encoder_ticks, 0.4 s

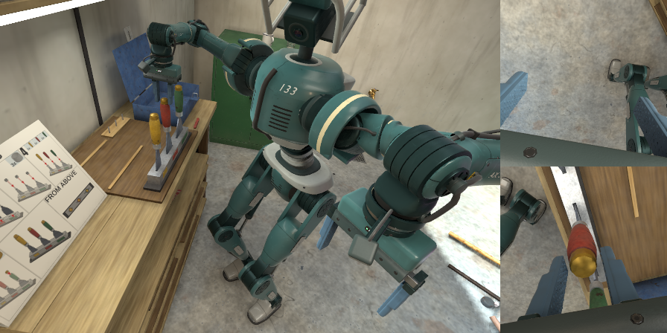R joints 122 84 -107 131 -78 100 1, 309 -331 1033, 1 -1 -100, 72 -69 1, 36. L joints 26 112 -11 108 114 -99 13, 310 471 1123, 0 0 -100, 0 -100 0, 110. Torso joints 390. Base. Camera 608 551 1481, -50 -61 -61, -83 55 13
3441,3006,834,3544,1164,3181,2065,36,2344,3325,1923,3275,3349,923,2191,110,390,0,0,2048

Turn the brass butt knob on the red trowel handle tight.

3456,3004,817,3541,1167,3180,1470,36,2343,3325,1924,3275,3349,923,2191,110,391,0,0,2048
